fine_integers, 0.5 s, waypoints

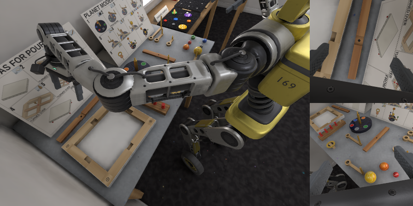R 363 -191 263, 26 85 -46, 95 -30 -1, 110. L 442 594 162, -12 32 -94, 93 37 0, 109. Base. Camera -43 549 604, 43 -33 -84, -64 -77 -2
36252,-19073,26266,-18203,-13297,-11020,11000,44194,59410,16207,-15912,-23532,-2862,10909,0,0,0

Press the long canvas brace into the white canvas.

36255,-19066,26262,-18203,-13296,-11017,11000,44093,59347,9277,-15799,-23605,-2848,3595,3,0,0
